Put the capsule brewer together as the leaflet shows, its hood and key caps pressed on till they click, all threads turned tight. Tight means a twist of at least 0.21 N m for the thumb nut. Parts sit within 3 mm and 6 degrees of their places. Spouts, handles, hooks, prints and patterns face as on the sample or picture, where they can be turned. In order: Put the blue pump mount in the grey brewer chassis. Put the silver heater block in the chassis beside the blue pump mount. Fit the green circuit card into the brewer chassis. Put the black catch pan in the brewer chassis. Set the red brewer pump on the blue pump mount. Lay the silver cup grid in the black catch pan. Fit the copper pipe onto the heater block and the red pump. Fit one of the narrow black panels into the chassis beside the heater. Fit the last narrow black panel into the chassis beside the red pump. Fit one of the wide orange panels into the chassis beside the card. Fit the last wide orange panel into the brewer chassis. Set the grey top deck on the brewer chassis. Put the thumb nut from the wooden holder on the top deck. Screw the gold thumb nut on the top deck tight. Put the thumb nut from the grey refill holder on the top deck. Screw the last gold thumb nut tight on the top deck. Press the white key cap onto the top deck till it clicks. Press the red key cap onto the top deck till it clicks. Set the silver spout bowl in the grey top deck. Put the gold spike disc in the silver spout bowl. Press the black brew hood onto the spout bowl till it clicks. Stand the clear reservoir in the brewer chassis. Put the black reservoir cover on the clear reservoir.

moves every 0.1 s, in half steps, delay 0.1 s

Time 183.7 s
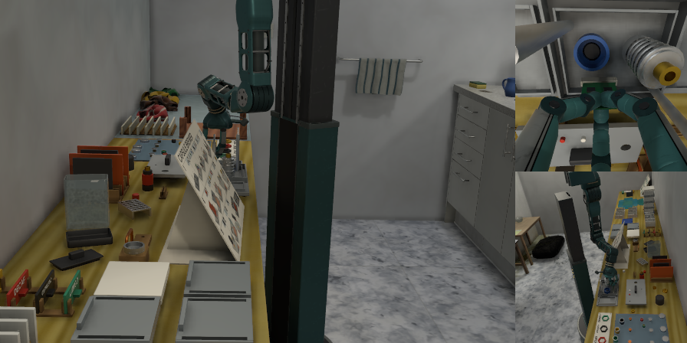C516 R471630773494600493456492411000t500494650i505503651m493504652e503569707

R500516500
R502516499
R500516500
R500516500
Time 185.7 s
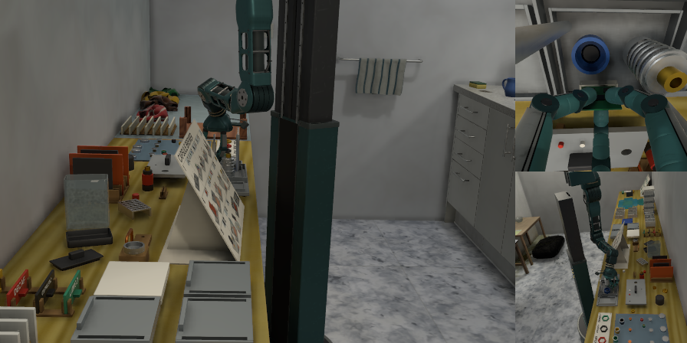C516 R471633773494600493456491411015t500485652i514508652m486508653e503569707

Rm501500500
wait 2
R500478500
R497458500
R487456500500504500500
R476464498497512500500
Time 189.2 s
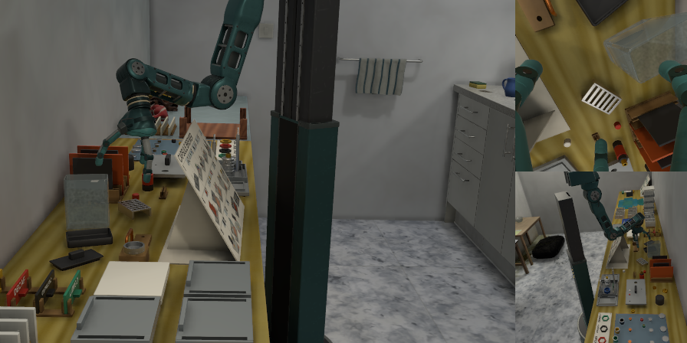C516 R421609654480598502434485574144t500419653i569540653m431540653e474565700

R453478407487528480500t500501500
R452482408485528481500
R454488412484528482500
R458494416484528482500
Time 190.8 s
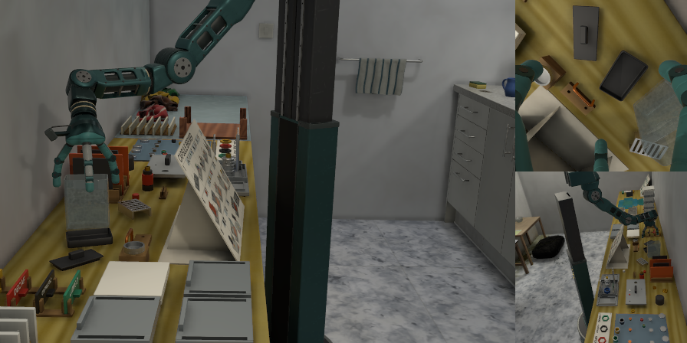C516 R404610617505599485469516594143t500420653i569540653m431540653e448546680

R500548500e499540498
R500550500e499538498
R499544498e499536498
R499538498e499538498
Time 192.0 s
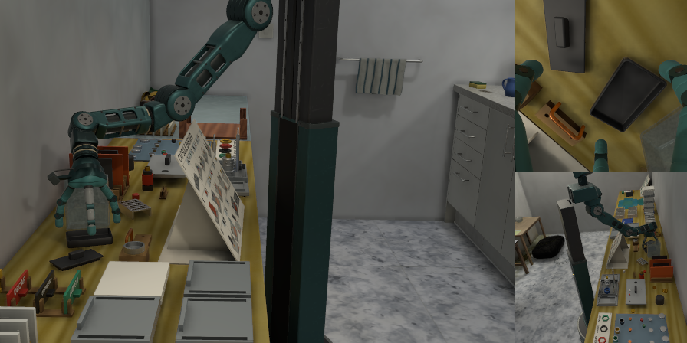C516 R404636617505599485469516594143t500420653i569540653m431540653e448571680

hold
hold
hold
R500504500
R500518500500498500500
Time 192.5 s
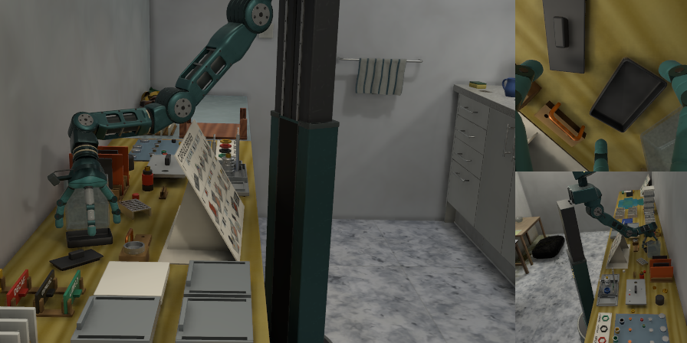C516 R404636617505599485469516594143t500420653i569540653m431540653e449573680

R501534502
R501542502500498500500
R500540500
R500524500
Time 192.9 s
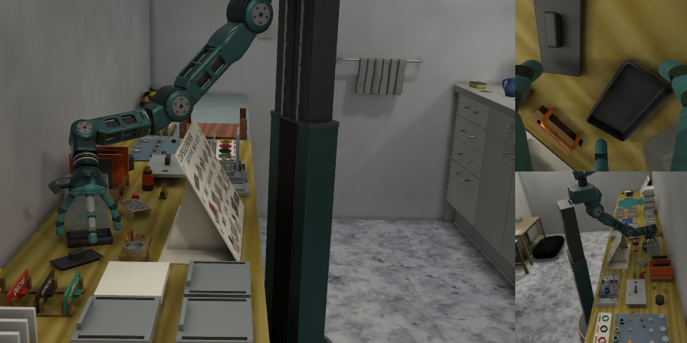C516 R404642617505599485468516593143t500420653i569540653m431540653e447571679

hold
hold
Rt500502500i498499500m502499500
Rt500508500i493496500m507496500
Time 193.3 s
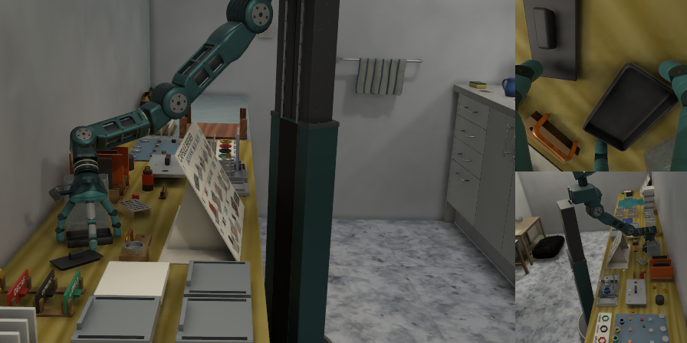C516 R404645617505599485467516593143t500420653i569540653m431540653e446569678

Rt500511500i490494500m510494500
Rt500510500i490494500m510494500
Rt500507500i495497500m505497500
R500500500t500505499i501501500m498501500
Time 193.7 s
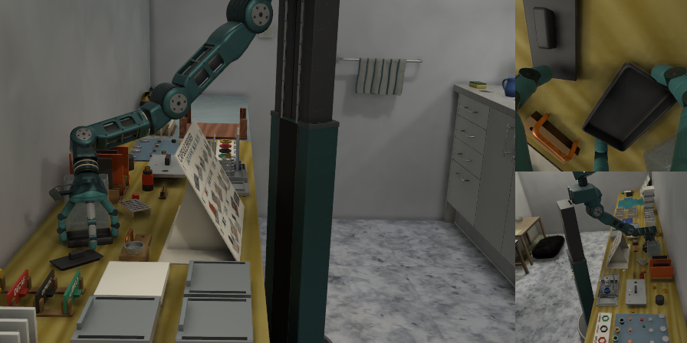C516 R404645617505599485467516593123t500432653i561535652m438536652e446569678

Rt500505499
Rt500506499
Rt500506500
Rt500506500
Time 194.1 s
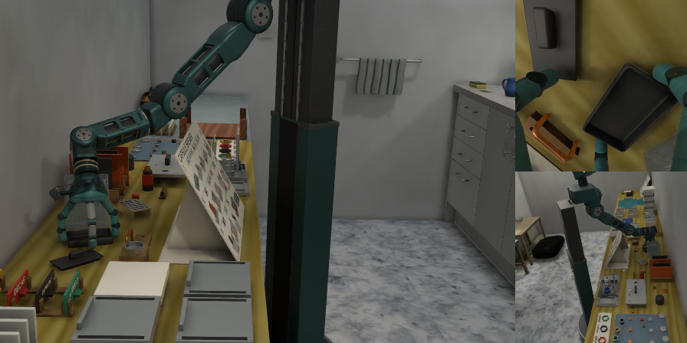C516 R404645617505599485467516593121t500439652i563536652m436537652e446569678

hold
hold
Rt500502500
hold
Rt500502500
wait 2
Rt500501500
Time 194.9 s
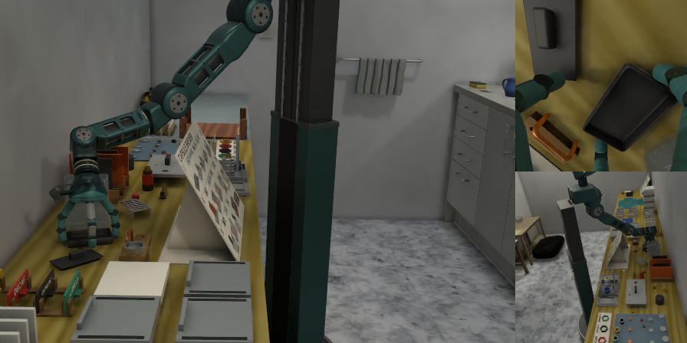C516 R404645617505599485467516593117t500446652i563536652m436537652e446569678

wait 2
Rt500491500i498499500m501499500
Rt500495501i492495502m508496502
Rt500493500i498499500m502499500
Rt500503500m501500500
Rt500506500
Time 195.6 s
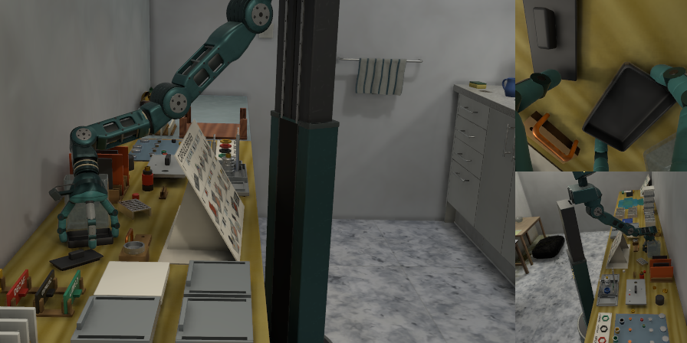C516 R404645617505599485467516593118t500440653i561535653m437536653e446569678

hold
hold
hold
Rt500491500i496497501m504498501
Rt500498500i486492502m513492502
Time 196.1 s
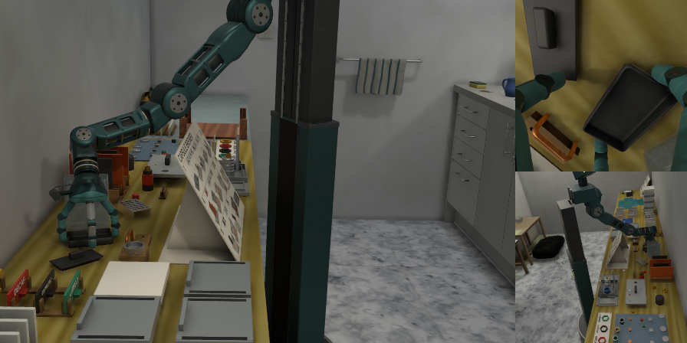C516 R404646617505599485467516593115t500446653i562536652m437536652e446569678

Rt500507500i477487501m522487502
Rt500514499i475485500m525485501
hold
Rt500505500
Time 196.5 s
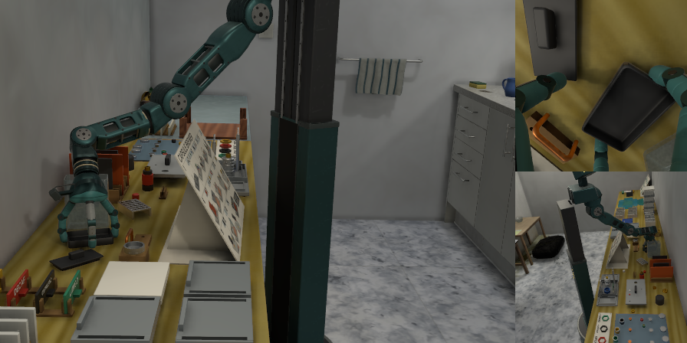C516 R404645617505599485467516593110t500450653i559534653m438536653e446569678

Rt500501500
hold
hold
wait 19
R500492500e499492498
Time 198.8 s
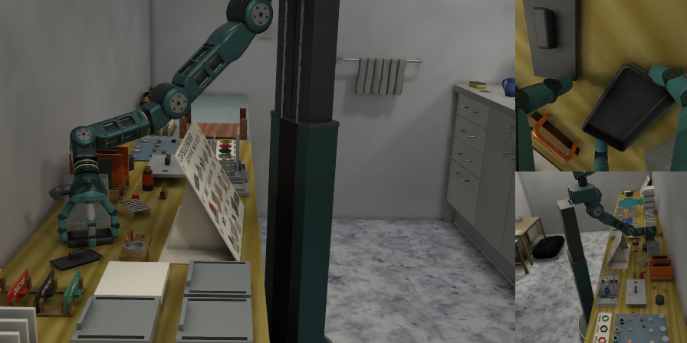C516 R404646617505599485467516593107t500454652i559534653m438536653e446569678

R500478500e499478498
R500462500e500464500
R500450500e503460500
R501446502e504462502
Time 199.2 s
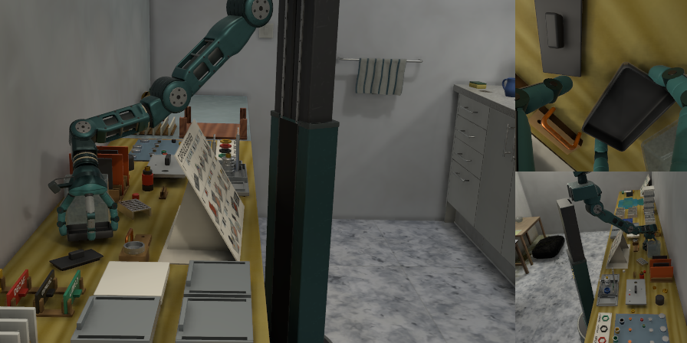C516 R404639617505599485467516593107t500454652i559534653m438536653e446565678

R501450502e504460502
R501454502e500456500
R500456500e499454498
R500454500e499456498
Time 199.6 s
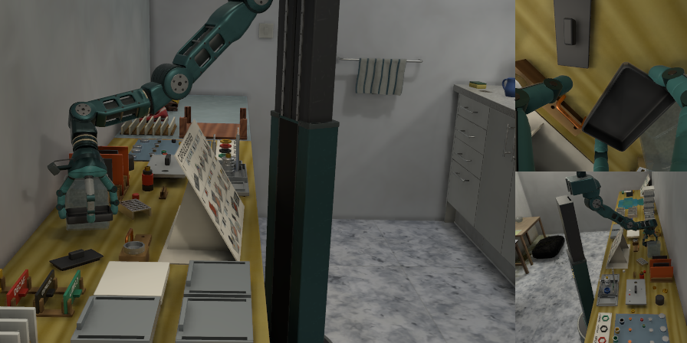C516 R404629617505599485467516593107t500454652i559534653m438536653e447556679

R500456500e499456498
R500460500e499454498
R500468500e495450496
R500480500e495462496
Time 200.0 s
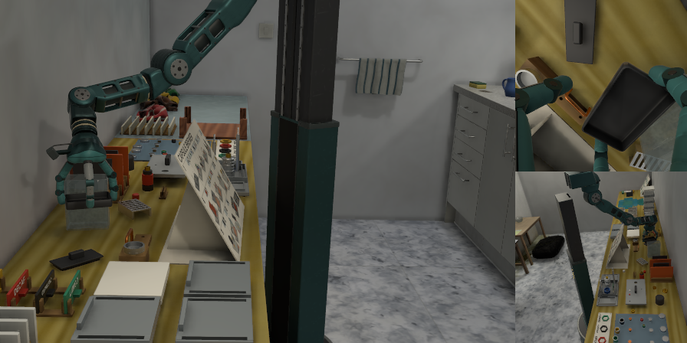C516 R404620617505599485467516593107t500454652i559534653m438536653e446546679

Re498486497
hold
hold
hold
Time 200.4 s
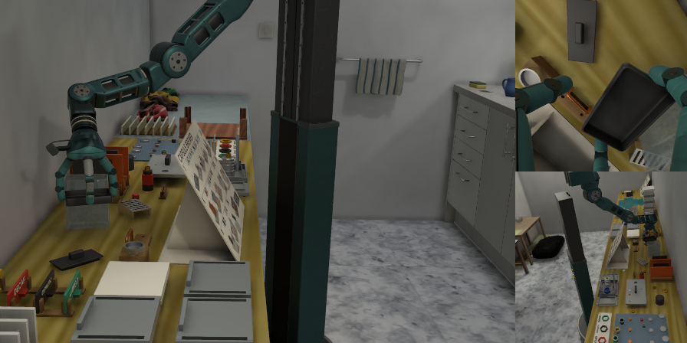C516 R404618617505599485467516593107t500454652i559534653m438536653e446542678

hold
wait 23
R499478506502502499500
R497454512502504496500
R498442530504510495500
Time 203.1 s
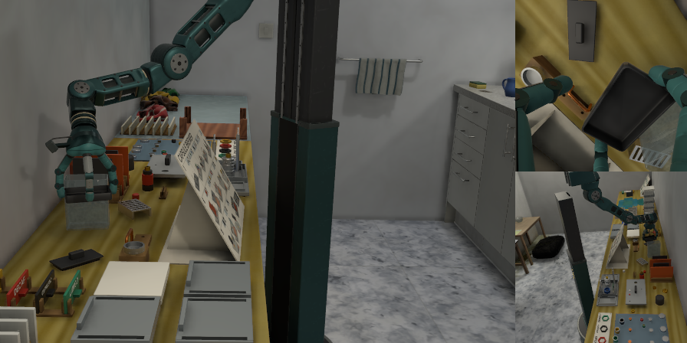C516 R404615618506599485468516594107t500454652i559534653m438536653e446543679

R500442546505514496500
R502450564503518498500
R501460580502522499500
R501470593501524502500
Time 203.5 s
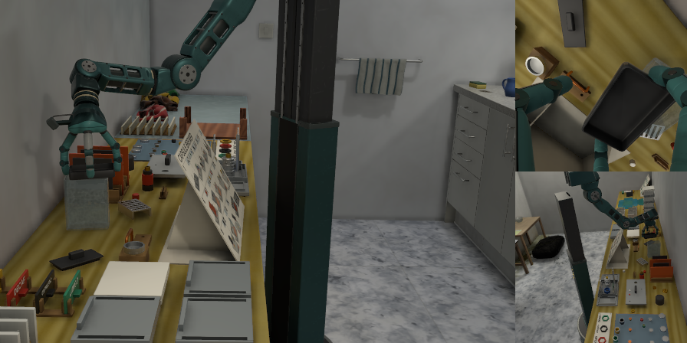C516 R404604629506599487480515597107t500454652i559534653m438536653e452551687

R502478600501524502500
R503484602500524500500
R503486602500524500500
R502488600501524502500
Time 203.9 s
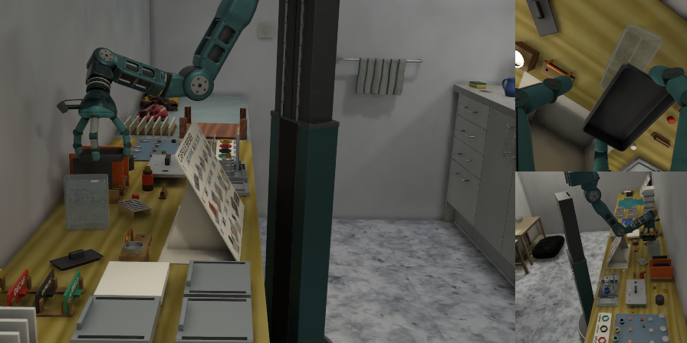C516 R404599650503599485498515599107t500454652i559534653m438536653e460560699

R503488602501524502500
R504490600501524502500
R504490600501524502500
R506492602500524500500
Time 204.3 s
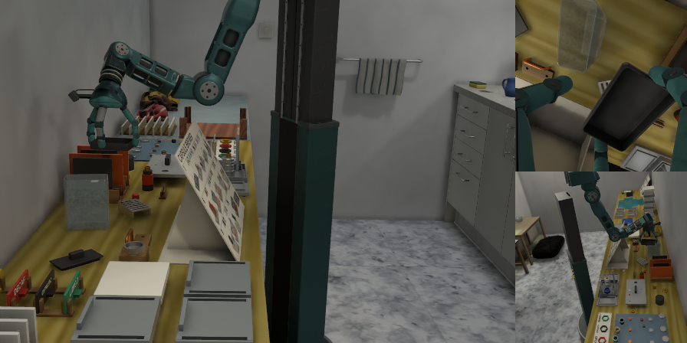C516 R405597672499599485515515598107t500454652i559534653m438536653e468564709

R504494600500526500500
R506500599501526502500
R505506595501524502500
R505516578501520502500
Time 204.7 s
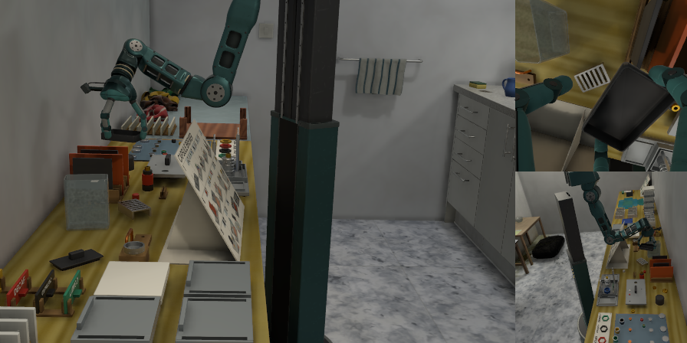C516 R406596694495599485534516593107t500454652i559534653m438536653e475567716

R504526558501514502500
R503530533502508499500
R501526514502504499500
R500516503
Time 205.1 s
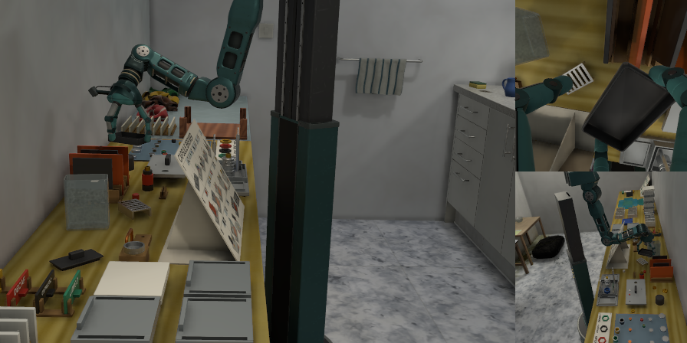C516 R407601705494599485542516589107t500454652i559534653m438536653e479568718

hold
hold
R500498500
hold
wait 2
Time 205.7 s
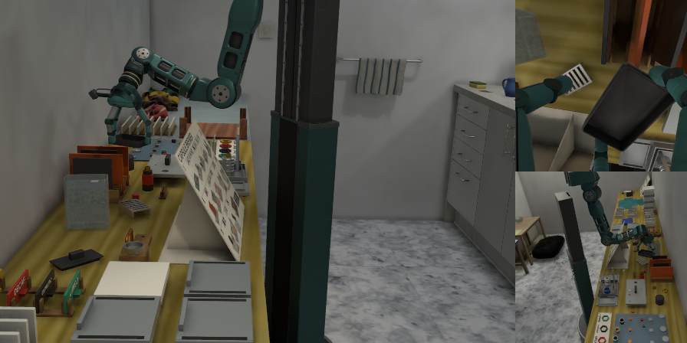C516 R407602705494599486542516589107t500454652i559534653m438536653e480568718

R499498498
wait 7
B497500501
B487500503
B474500507
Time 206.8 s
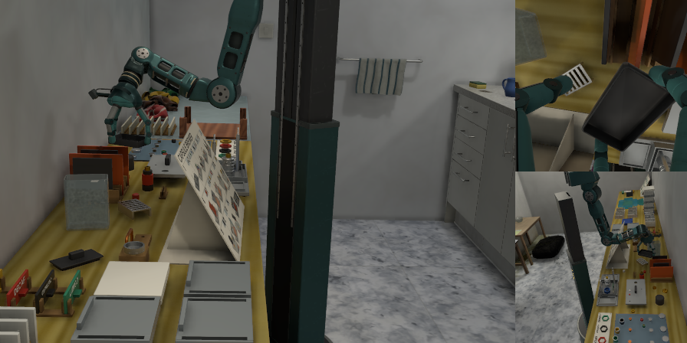C516 R407602705494599486542515589107t500454652i559534653m438536653e480568718

B462500510
B452499513
B444499515
B438499515
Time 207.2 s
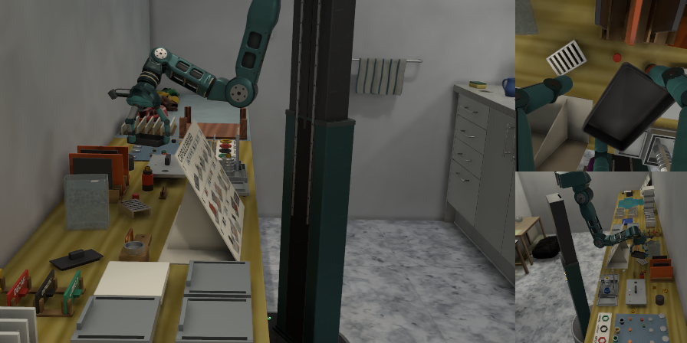C516 R423602710494599486539515591107t500454652i559534653m438536653e493568725

B436499515
B436499516
B439499515
B444499514
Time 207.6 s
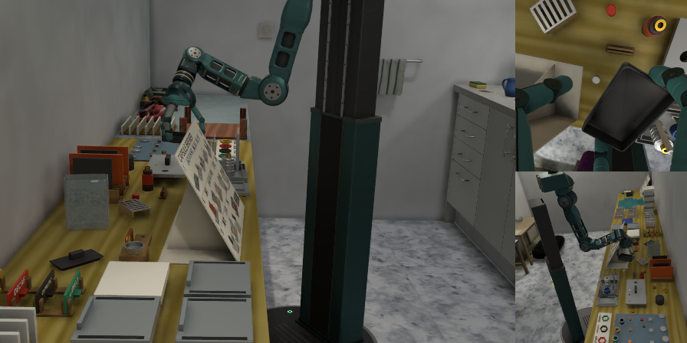C516 R448602720495599485535516592107t500454652i559534653m438536653e517568737

B452499512
B462500509
B474500506
B487500504
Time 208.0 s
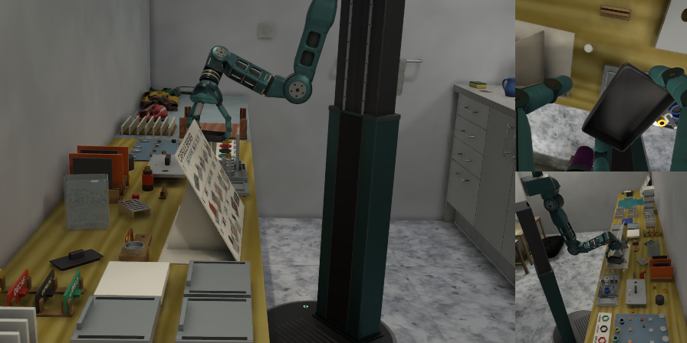C516 R466602727495599485532516593107t500454652i559534653m438536653e535568748

hold
hold
R496502498
hold
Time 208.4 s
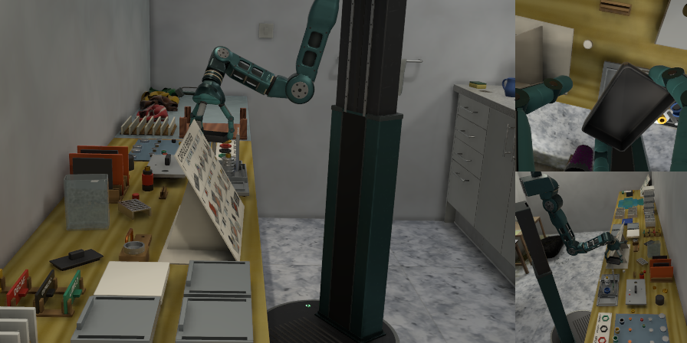C516 R466602727495599485531515594107t500454652i559534653m438536653e538568749

hold
hold
hold
hold
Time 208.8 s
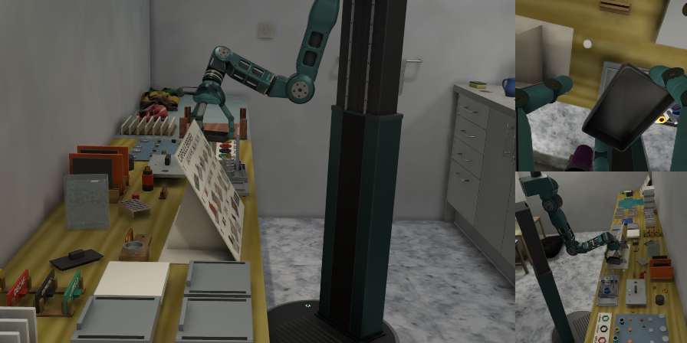C516 R467602728495599485531516594107t500454652i559534653m438536653e538568749

hold
hold
hold
hold
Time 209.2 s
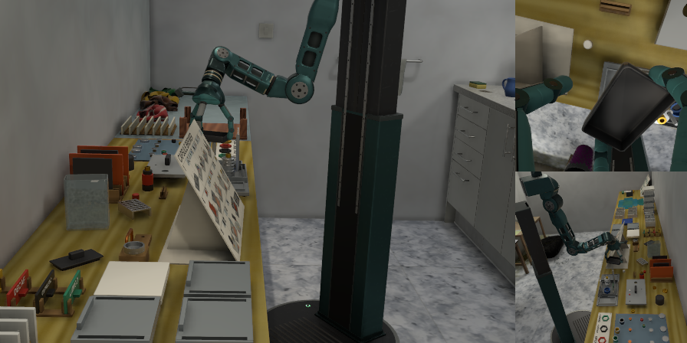C516 R467602727495599485531515594107t500454652i559534653m438536653e538568749

hold
hold
hold
hold
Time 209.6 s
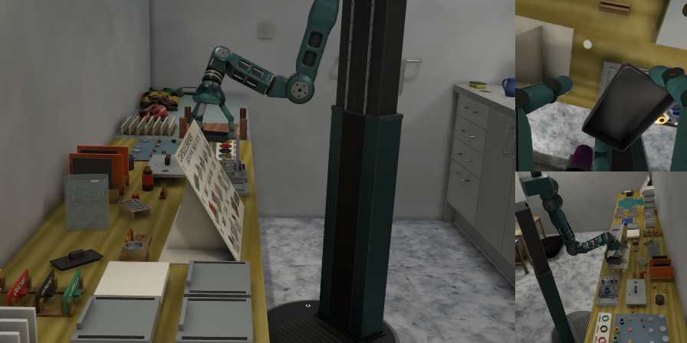C516 R467602727495599485531516594107t500454652i559534653m438536653e538568749

hold
hold
hold
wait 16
R512508500500492500500
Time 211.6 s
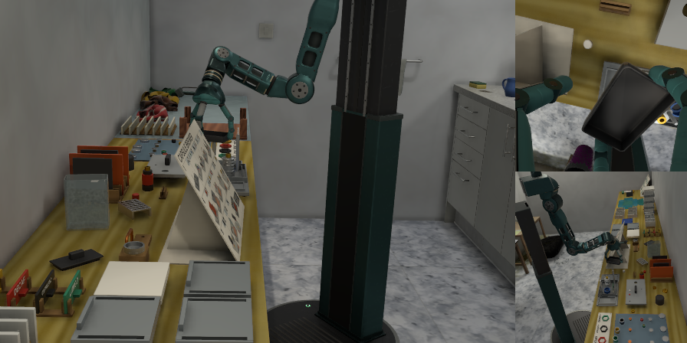C516 R467602727495599485531516594107t500454652i559534653m438536653e538568749

R523522500500482500500
R532546499500476500500
R538570501500472500500
R542588500500470500500
